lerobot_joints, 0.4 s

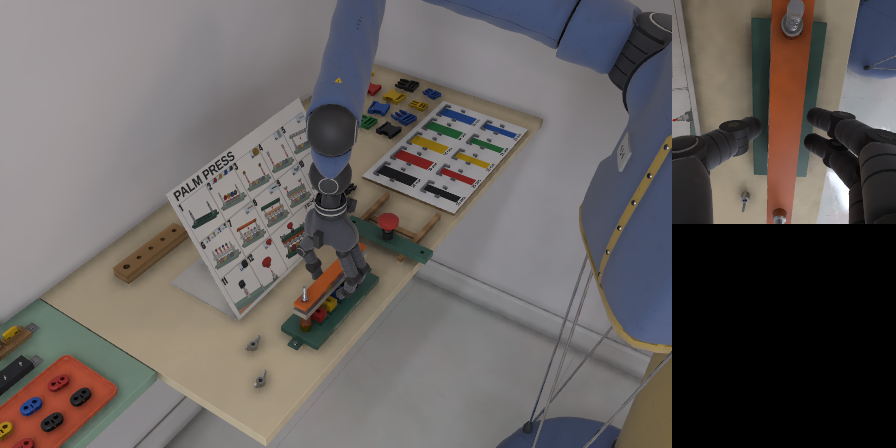R joints 103 28 -115 116 -68 2 29, 651 -76 79, 0 0 -100, -84 54 0, 46, tips 0 -35 176, 15 33 178, -15 34 178. Torso joints 693. Camera 604 997 1156, 3 -76 -65, -100 -3 0
{"j1.pos": 103.0, "j2.pos": 27.6, "j3.pos": -115.2, "j4.pos": 116.0, "j5.pos": -67.9, "j6.pos": 2.0, "j7.pos": 29.1, "grip.pos": 30, "thumb_x.pos": 0.0, "thumb_y.pos": -35.1, "thumb_z.pos": 176.3, "index_x.pos": 15.2, "index_y.pos": 33.3, "index_z.pos": 178.1, "middle_x.pos": -15.2, "middle_y.pos": 33.6, "middle_z.pos": 178.0, "t1.pos": 693.3}

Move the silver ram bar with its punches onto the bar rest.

{"j1.pos": 102.9, "j2.pos": 27.6, "j3.pos": -115.2, "j4.pos": 116.1, "j5.pos": -67.8, "j6.pos": 1.9, "j7.pos": 29.1, "grip.pos": 25, "thumb_x.pos": 0.0, "thumb_y.pos": -31.1, "thumb_z.pos": 176.3, "index_x.pos": 15.2, "index_y.pos": 28.3, "index_z.pos": 178.0, "middle_x.pos": -15.2, "middle_y.pos": 28.6, "middle_z.pos": 178.0, "t1.pos": 693.2}
